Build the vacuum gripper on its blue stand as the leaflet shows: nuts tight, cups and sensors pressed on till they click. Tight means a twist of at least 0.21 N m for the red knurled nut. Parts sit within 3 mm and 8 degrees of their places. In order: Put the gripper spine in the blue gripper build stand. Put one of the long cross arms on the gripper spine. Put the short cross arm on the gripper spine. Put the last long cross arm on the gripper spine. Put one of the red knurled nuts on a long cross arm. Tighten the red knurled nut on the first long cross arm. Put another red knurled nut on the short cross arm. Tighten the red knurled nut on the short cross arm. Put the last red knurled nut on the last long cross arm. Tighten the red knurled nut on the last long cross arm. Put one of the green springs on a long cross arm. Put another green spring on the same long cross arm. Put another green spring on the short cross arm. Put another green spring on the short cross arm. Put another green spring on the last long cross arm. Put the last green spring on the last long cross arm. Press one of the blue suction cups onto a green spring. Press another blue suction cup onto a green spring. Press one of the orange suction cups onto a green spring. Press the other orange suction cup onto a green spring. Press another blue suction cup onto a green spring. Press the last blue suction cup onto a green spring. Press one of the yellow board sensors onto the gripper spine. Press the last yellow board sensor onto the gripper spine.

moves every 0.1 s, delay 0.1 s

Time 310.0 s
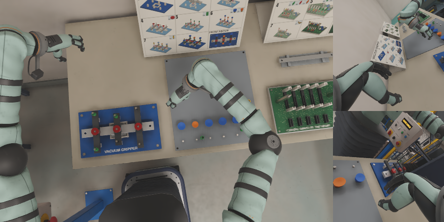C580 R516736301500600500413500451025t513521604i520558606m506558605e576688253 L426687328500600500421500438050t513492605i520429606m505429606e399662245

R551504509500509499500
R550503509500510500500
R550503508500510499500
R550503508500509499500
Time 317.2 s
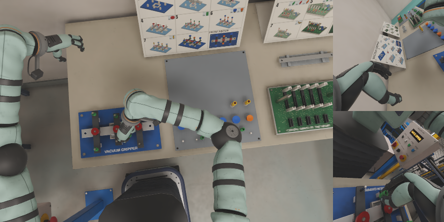C580 R459732266501600500437500422005t513530604i520550606m505546604e537693263 L425687328500600500421500438050t513492605i520429606m505429606e399662245

R479507490501496501500
R491507495
R498503498
hold
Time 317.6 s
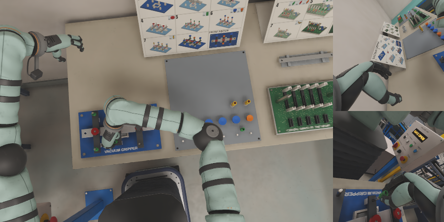C580 R451734262501600500441501419005t513530604i520550606m505546604e531695262 L425687328500600500421500438050t513492605i520429606m505429606e399662245

hold
hold
hold
hold
R503499499
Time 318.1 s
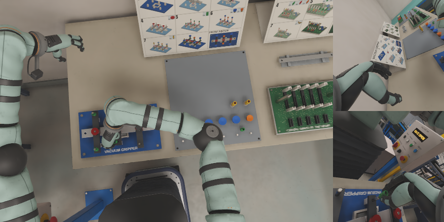C580 R451735262500600500441501419005t513530604i520550606m505546604e531695262 L425687328500600500421500438050t513492605i520429606m505429606e399662245

hold
hold
Rt504509497i498490496
hold
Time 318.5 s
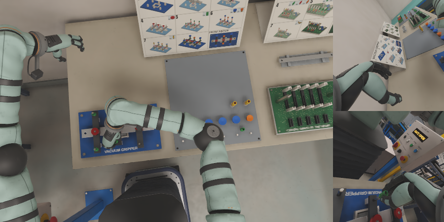C580 R451735262500600500441500420005t513530604i520550606m505546604e532695262 L425687328500600500421500438050t513492605i520429606m505429606e399662245

hold
R500500500499499500500
R499501500499499499500
R500503500499500499500
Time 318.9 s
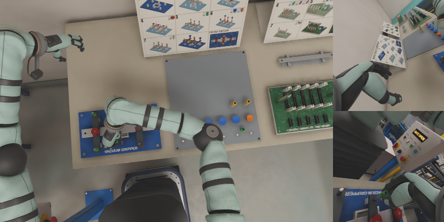C580 R451735262501600499441500419005t514530604i520550606m505546604e531695262 L425687328500600500421500438050t513492605i520429606m505429606e399662245

R500506500t502509497m500501500
R501509499
R501510498
R501511499
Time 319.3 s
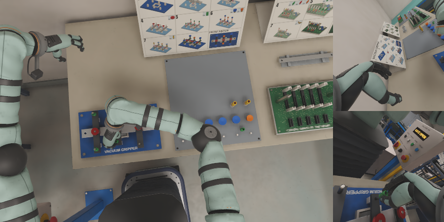C580 R451740263501600498441500419005t514530604i520549606m505546604e530697261 L425687328500600500421500438050t513492605i520429606m505429606e399662245

R501511499
R501509499
R501507499
hold
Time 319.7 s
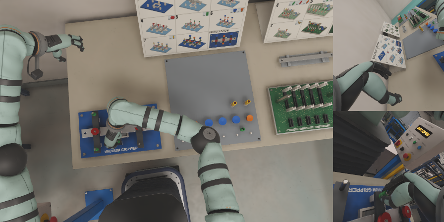C580 R451744263501600498441500419005t513530604i520549606m505546604e530700260 L425687328500600500421500438050t513492605i520429606m505429606e399662245

hold
R500499499
hold
Rt502507498i499493498
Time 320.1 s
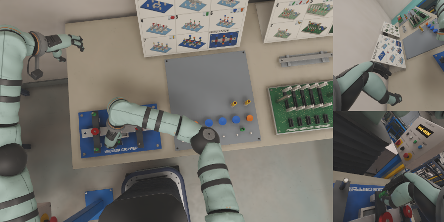C580 R451745263501600499441500419005t513530604i520549606m505546604e530700259 L425687328500600500421500438050t513492605i520429606m505429606e399662245

R501498499t501502499i500498499
Rt500499500i500501500
R501497499t500499500m500502500
R501495499t500498500i499502500m500503500
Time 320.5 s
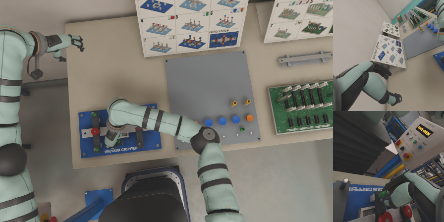C580 R451744263501600499441500419008t513528604i521551606m505547604e530700260 L425687328500600500421500438050t513492605i520429606m505429606e399662245

R501489499t500498500i499502500m500503500
R503481499t500494500i500506500m500506501
R514475499t500494500i500506500m500508501
R527475500t500495500m500507501
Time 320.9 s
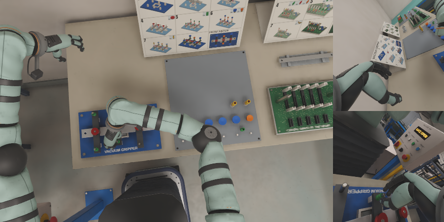C580 R452739263501600499441500419016t513524604i520555606m505552604e531698261 L425687328500600500421500438050t513492605i520429606m505429606e399662245

R539484502
R548494502500500500500
R551498501m500501500
R550499502
